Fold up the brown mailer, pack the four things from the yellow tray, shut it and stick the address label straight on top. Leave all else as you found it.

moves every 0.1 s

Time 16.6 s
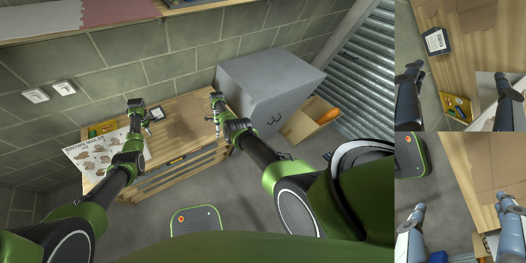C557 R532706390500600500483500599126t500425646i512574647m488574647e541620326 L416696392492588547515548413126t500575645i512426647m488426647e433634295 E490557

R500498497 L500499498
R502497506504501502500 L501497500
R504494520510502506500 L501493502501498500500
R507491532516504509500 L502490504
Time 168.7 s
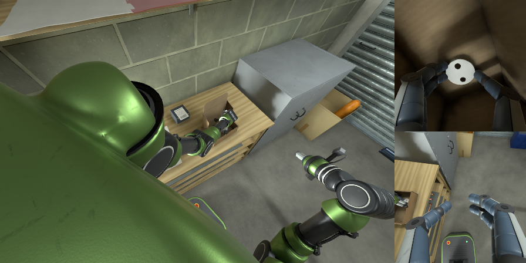C558 R609632297546577545570500428032t500475645i512524646m488524647e561656217 L551729403500600498495502600048t500534645i512469646m488469647e503641322 E546557

Lt500502500i500499500m500499500
Lt500502500i500497500m500497500
Lt500503500i500496500m500496500
Lt500506500i500492500m500492500
Lt500507500
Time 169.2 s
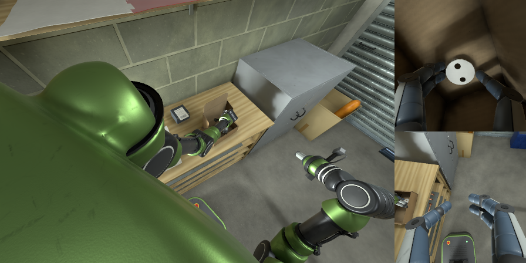C558 R610632297546577545570500428032t500475645i512524646m488524647e561656217 L551729403500600498495502600059t500539645i512463647m488463647e503641322 E546557

Lt500507500
Lt500505501
Lt500504501
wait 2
Lt500501500
Lt500499500
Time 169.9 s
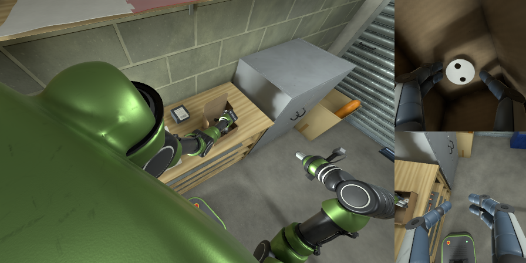C558 R610632297546577545570500428032t500475645i512524646m488524647e561656217 L551729403500600498495502600068t500545646i512460646m488460647e503641322 E546557

L500488499
L502466497502499500500
L504445492504497501500t500497500
L504434483507496502500
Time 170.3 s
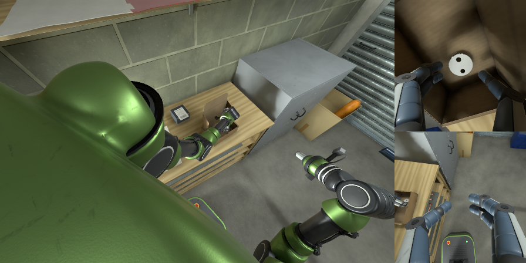C558 R609632296546577545570500428032t500475645i512524646m488524647e561656216 L552719401500600500494500600066t500543646i512460646m488460647e501644318 E546557

L498436471509494503500t500497500
L489446458510493503500
L477460447510492503500
L467474441509492503500
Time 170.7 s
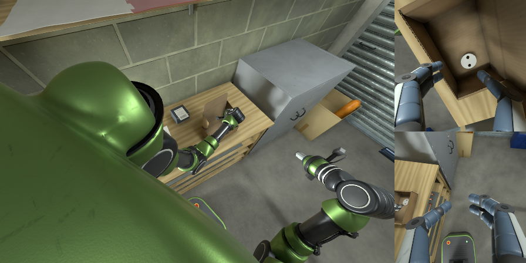C558 R609632297546577545570500428032t500475645i512524646m488524647e561656217 L548703390497599511487489598064t500541646i512460646m488460647e494651305 E546557

L459486440508492503500
L453494441506492502500
L448499445505492502500
L443503450505491502500
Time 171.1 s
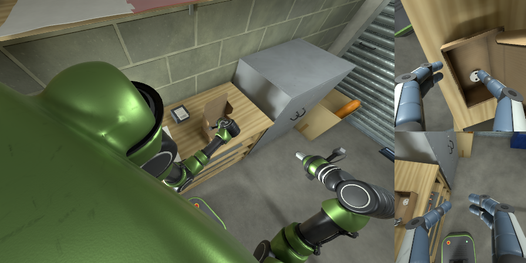C558 R610632297546577545570500428032t500475645i512524646m488524647e561656217 L534701372493598518479481596064t500541646i512460646m488460647e480657289 E546557

L438505462504491502500
L433505476503490502500
L432502496503490501500
L434499516502490501500
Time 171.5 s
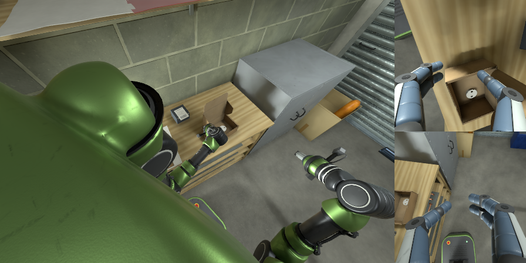C558 R610632297546577545570500428032t500475645i512524646m488524647e561656217 L514702366490597521469477592064t500541646i512460646m488460647e467658276 E546557

L438497532501491501500
L442495544500492501500
L446495550500492500500
L448494553500493500500
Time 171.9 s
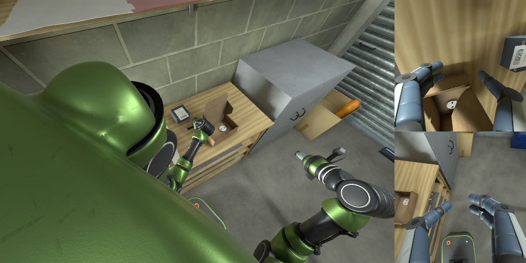C558 R610632297546577545570500428032t500475645i512524646m488524647e561656217 L495701379488597519461478589064t500541646i512460646m488460647e468658275 E546557

L448495554499493500500
L446496553499493500500
L444497551499493499500
L442498548499493499500
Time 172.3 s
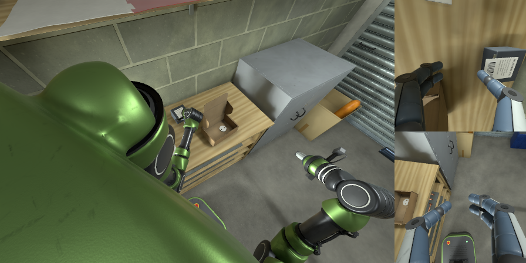C558 R610632297546577545570500428032t500475645i512524646m488524647e561656217 L479700395488598517454480586064t500541646i512460646m488460647e472658286 E546557

L439500543498492499500
L436501539498492500500
L432502533498492500500
L430503527498492500500
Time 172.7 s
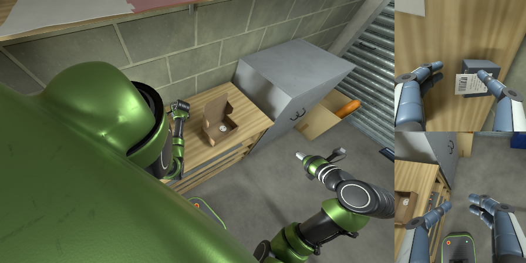C558 R610632297546577545570500428032t500475645i512524646m488524647e561656217 L459701407488598513446482583064t500541646i512460646m488460647e471656298 E546557

L428503520498491499500
L427503514498491499500
L426502507497491500500
L426501501497492500500
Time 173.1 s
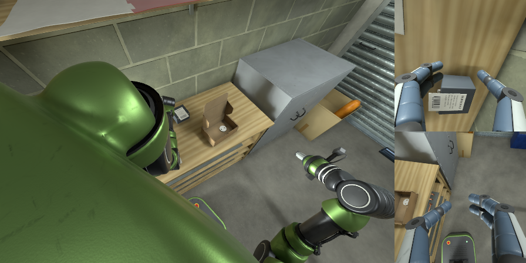C558 R610632297546577545570500428032t500475645i512524646m488524647e562656217 L436702412488599508438486578064t500541646i512460646m488460647e467654307 E546557

L426501495497492500500
L426500490497492500500
L427500486496492500500
L428500482496493500500
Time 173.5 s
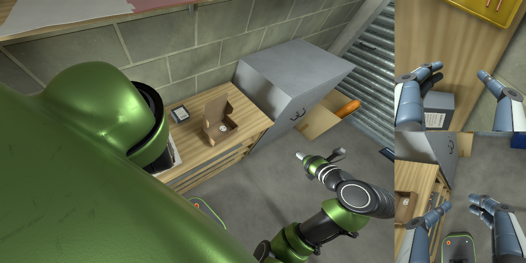C558 R610632297546577545570500428032t500475645i512524646m488524647e562656217 L413703409488599503432489572064t500541646i512460646m488460647e460652312 E546557

L428502480496493500500
L429504477496494500500
L430507476496495499500
L431511475496496499500
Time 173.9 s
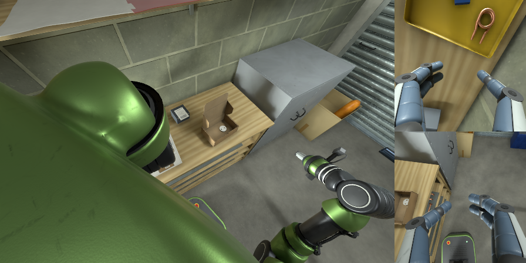C558 R610632297546577545570500428032t500475645i512524646m488524647e562656217 L391705403489599498427493568064t500541646i512460646m488460647e452649315 E546557

L432516476497497499500
L433522476497497499500
L436527478497498498500
L440530480497499498500
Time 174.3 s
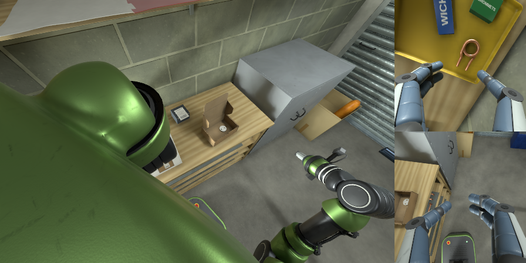C558 R610632297546577545570500428032t500475645i512524646m488524647e562656217 L370712396491599494425498567064t500541646i512460646m488460647e441644319 E546557

L453525484497499498500
L471516489
hold
hold
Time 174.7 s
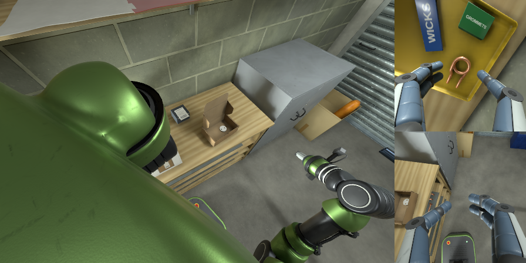C558 R610632297546577545570500428032t500475645i512524646m488524647e562656217 L360718393493599491425500566064t500541646i512460646m488460647e433638323 E546557

hold
hold
Lt500502500i500498500m500498500
hold
L499501499
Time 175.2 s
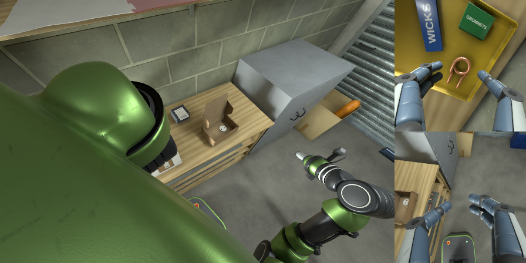C558 R610632297546577545570500428032t500475645i512524646m488524647e562656217 L360718393492599491425500566066t500542646i512459646m488459647e432638323 E546557

L498512500501501500500
L497523501501502499500
L497531501
L498529500
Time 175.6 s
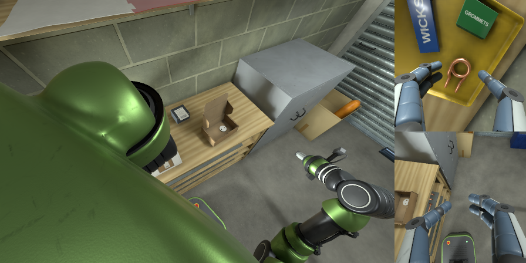C558 R610632297546577545570500428032t500475645i512524646m488524647e562656217 L359723393493599492426500567067t500543646i512458646m488459647e429635326 E546557

L500521499500501500500
hold
hold
hold
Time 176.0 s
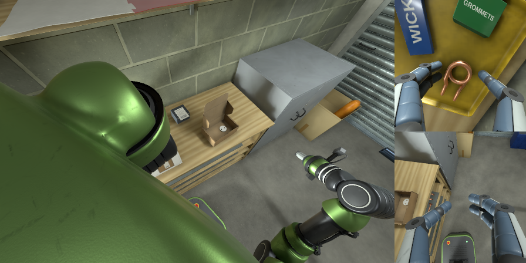C558 R610632297546577545570500428032t500475645i512524646m488524647e562656217 L359729393493599492426500568067t500543646i512458646m488458647e426629330 E546557

hold
Lm500499500
Lt500495500i500505500m500505500
hold
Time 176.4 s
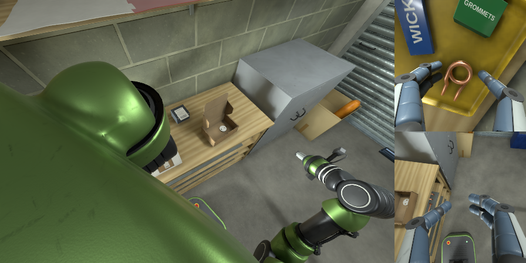C558 R610632297546577545570500428032t500475645i512524646m488524647e562656217 L359729393493599492426501568066t500542646i512459646m488459646e425629330 E546557

L500500498501500500500i500505500
Lt500495499i500505500m500505500
Lt500495499i500505500m500505500
Lt500495500i500505500
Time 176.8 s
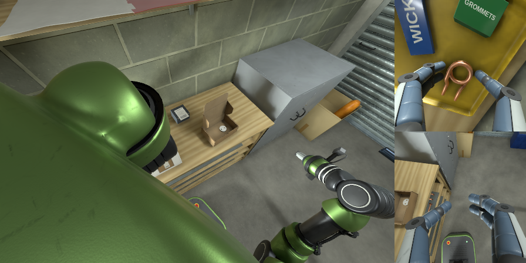C558 R610632297546577545570500428032t500475645i512524646m488524647e562656217 L359729393493599492427501568055t500536645i512465647m488462646e425629330 E546557

Lt500495500i500505500m500505500
Lt500496500i500505500
Lt500495500i500505500m500505500
Lt500495500i500505500
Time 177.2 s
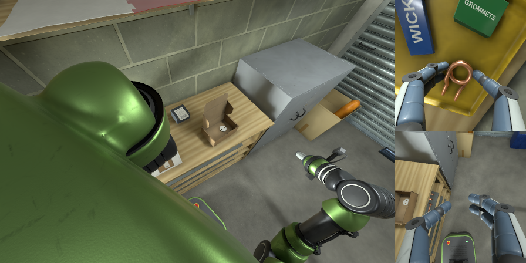C558 R610632297546577545570500428032t500475645i512524646m488524647e562656217 L359729393494599492427501568046t500530645i512471647m488464646e425629330 E546557

Lt500501500i500505500m500505500
Lt500501500i500499500
Lt500499500i500501500m500500501
Lt500492499i500505499m500504500
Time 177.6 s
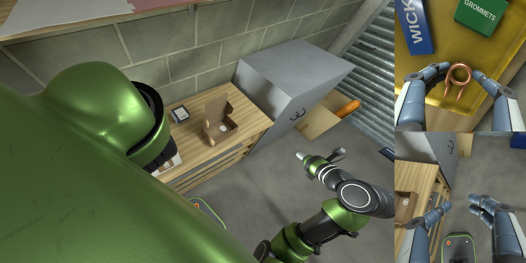C558 R610632297546577545570500428032t500475645i512524646m488524647e562656217 L359729393494599492427501568044t500530645i512473647m488465646e425629330 E546557

Lt500486497i500510498m500509499
Lt500484495i500513497m500513498
Li500511497m500513498
Lt500487496i500512496m500516497
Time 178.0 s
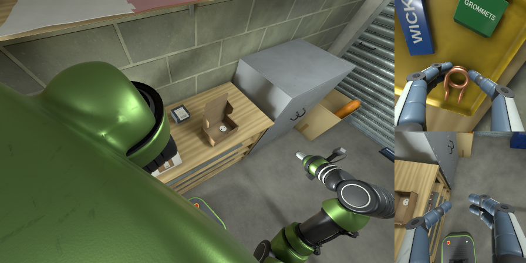C558 R610632297546577545570500428032t500475645i512524646m488524647e562656217 L359729393494599492427501568033t500522644i512477646m488467646e425629330 E546557

hold
Lt500488497
Li500511497
hold
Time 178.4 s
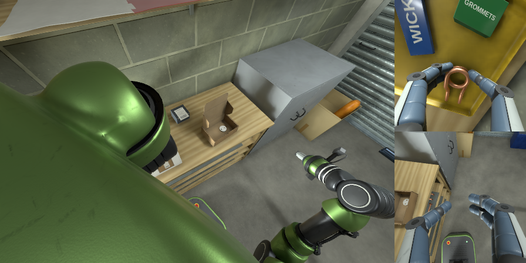C558 R610632297546577545570500428032t500475645i512524646m488524647e562656217 L359729393493599492427500568032t500522644i512479646m488468646e425629330 E546557

L500498499
L500496499
L500490499
L500481498
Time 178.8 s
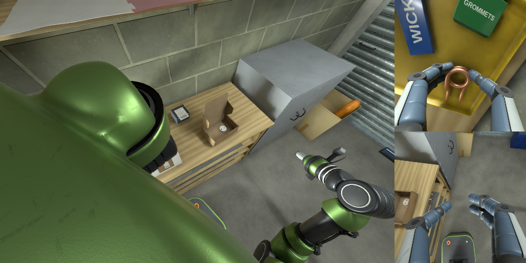C558 R610632297546577545570499428032t500475645i512524646m488524647e562656217 L359728393493599492427500568032t500523645i512479646m488468646e426630329 E546557

L501478498
L501482498t500487495i500509497m500514497
Lt500489496i500507498m500512498
Lt500492498i500505499m500510499
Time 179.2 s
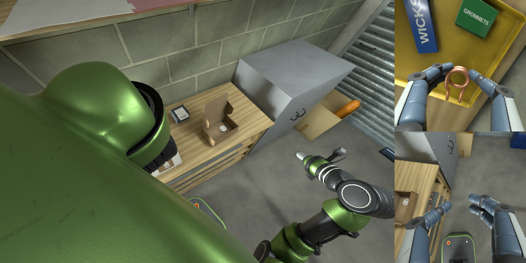C558 R610632297546577545570500428032t500475645i512524646m488524647e562656217 L359723393493599493427500568032t500523644i512479646m488468646e429635325 E546557

Lm500510498
hold
L502496499
L515485503501500502500
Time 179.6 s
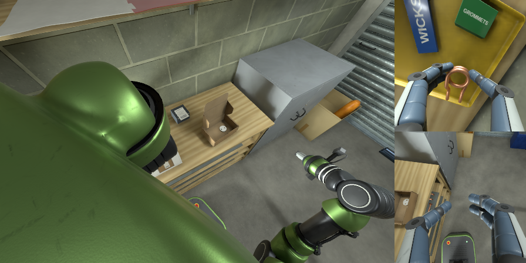C558 R610632297546577545570499428032t500475645i512524646m488524647e562656217 L360723393493599492426500568032t500523645i512479646m488468646e430635325 E546557

L532472507502500503500
L548463512503500504500
L557460515503500505500t500490497
L562463518504500505500t500488496i500507498m500512497
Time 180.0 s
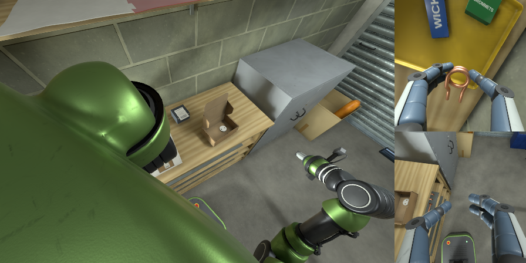C558 R610632297546577545570499428032t500475645i512524646m488524647e562656217 L371714397489599495427495568032t500523645i512479646m488468646e441644319 E546557

L565467520504501504500t500487496i500508498m500513497
L567473522504502503500t500486495i500509497m500514497
L568477523504503502500
L570482523505504501500
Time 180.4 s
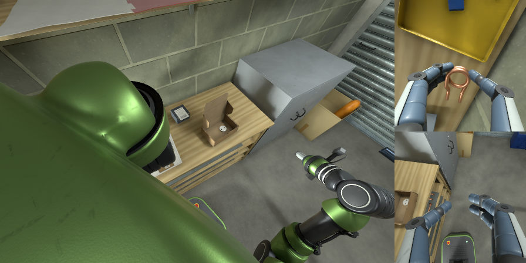C558 R610632297546577545570499428032t500475645i512524646m488524647e562656217 L391704404485599500428489569032t500523644i512480646m488468646e452649315 E546557

L571485521505504501500
L572487518506505501500
L573490515506507501500
L574491510506508501500t500490497i500506498m500512497
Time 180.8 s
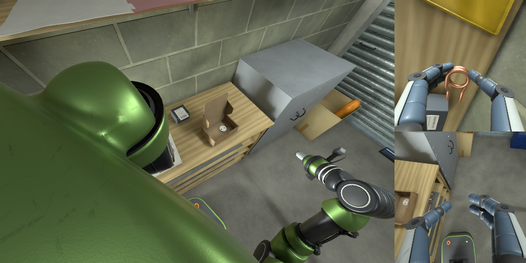C558 R610632297546577545570499428032t500475645i512524646m488524647e562656217 L414700411483598506432484572031t500523644i512480646m488468646e460652312 E546557

L575492505506509502500t500491498i500505499m500511498
L575492499506510502500t500492498i500504499m500510498
L575492493507511503500t500490497i500506498m500512497
L574492485507512504500t500490497i500505498m500511497
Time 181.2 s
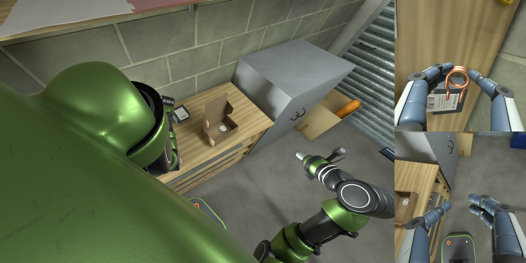C558 R610632297546577545570499428032t500475645i512524646m488524647e562656217 L437698412481597515440477577032t500523645i512479646m488468646e467655305 E546557

L573492478507512504500t500489496i500506498m500512497
L570493471506512505500t500487496i500507498m500513497
L568494466506511504500i500508498m500514497
L565495460506511504500t500487496
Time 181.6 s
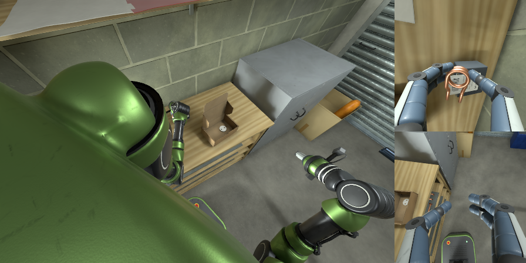C558 R610632297546577545570499428032t500475645i512524646m488524647e561656217 L460696405479595524452468582032t500523644i512479646m488468646e471658292 E546557

L562496455506510503500
L558498450506509503500
L554499447506508502500
L551500444506507501500
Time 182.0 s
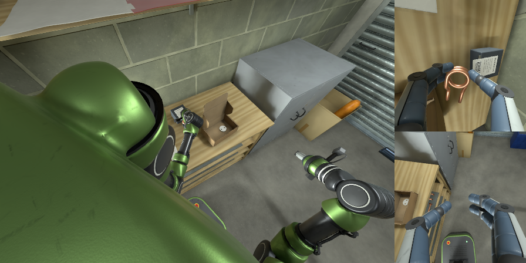C558 R610632297546577545570500428032t500475645i512524646m488524647e561656217 L479695391478592533462461584032t500523644i512480646m488468646e469658277 E546557

L550501443506506500500
L550502443505506499500
L552503446505506498500
L557502454503506496500
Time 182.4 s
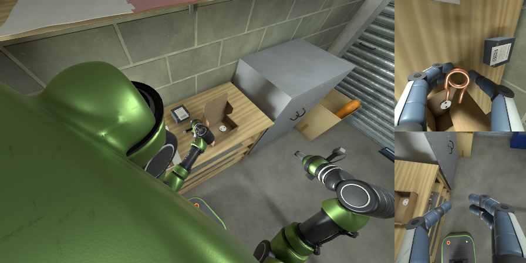C558 R610632297546577545570500428032t500475645i512524646m488524647e561656217 L495695374480589540468455584032t500523644i512480646m488468646e461657267 E546557

L563501465502507496500
L567500485499507496500
L569499504497508496500
L567498523495508497500
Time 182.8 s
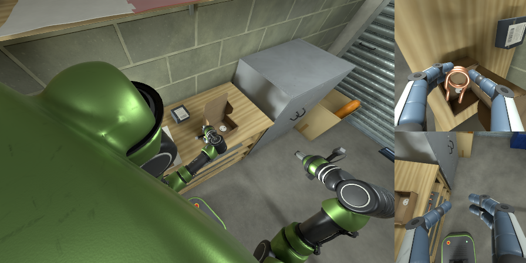C558 R610632297546577545570500428032t500475645i512524646m488524647e562656218 L516696367487589543473455585032t500523644i512480646m488468646e462658273 E546557

L564498536493509498500
L559500545492510500500
L554504551490512501500
L548511554488513502500
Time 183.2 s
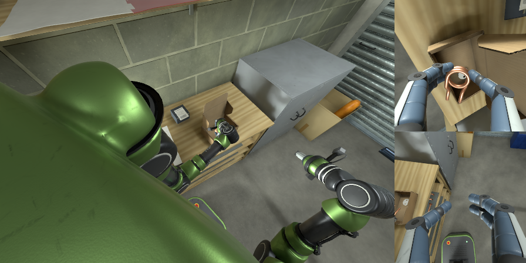C558 R610632297546577545570500428032t500475645i512524646m488524647e561656217 L535696379491593536482463591032t500523644i512480646m488468646e478658286 E546557

L542519555486514502500
L533530552485515503500
L523540547484516504500
L511551537483517504500
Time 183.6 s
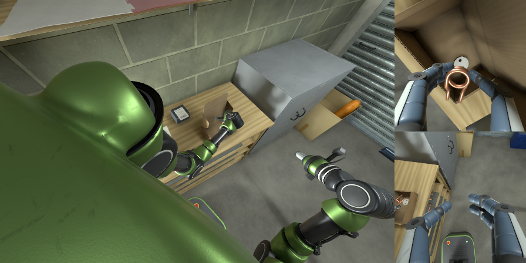C558 R610632297546577545570500428032t500475645i512524646m488524647e561656217 L547705395492597522498478597032t500523644i512480646m488468646e493652303 E546557

L501557528484516504500
L496554516488511503500
L496545507
L497530501
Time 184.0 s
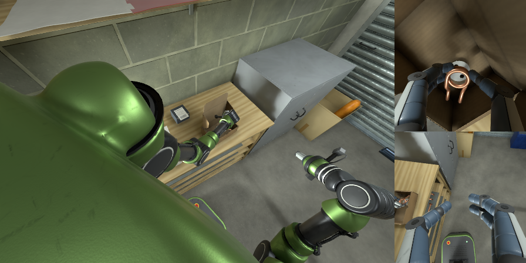C558 R609632296546577545570500428032t500475645i512524646m488524647e561656217 L548722402489599508512493599031t500523644i512480646m488468646e499646314 E546557

hold
hold
Lt500492498i500503499m500511497
hold
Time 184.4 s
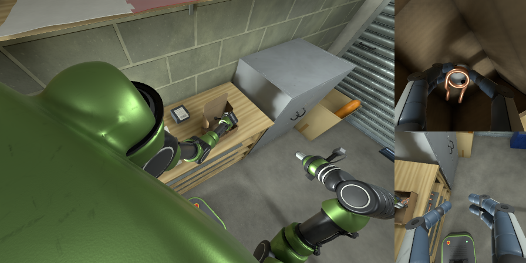C558 R609632296546577545570500428032t500475645i512524646m488524647e561656217 L548726402490599508512493599032t500523645i512480646m488468646e499646316 E546557

hold
L500499499t500496499i500502500m500506499
Lt500499500i500501500m500500501
Lt500501500i500499500m500498500
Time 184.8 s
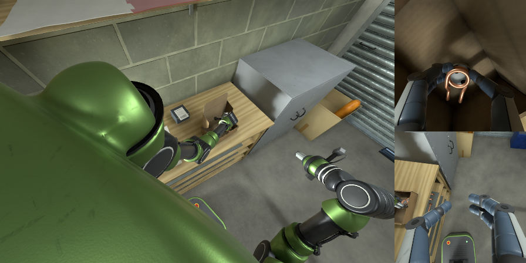C558 R610632296546577545570500428032t500475645i512524646m488524647e561656217 L548726402490599508512493599033t500524645i512479646m488468646e499646316 E546557

Lt500502500i500497500m500498500
Lt500504500i500496500m500497500
Lt500510500i500488500m500493500
Lt500518500i500481500m500485500
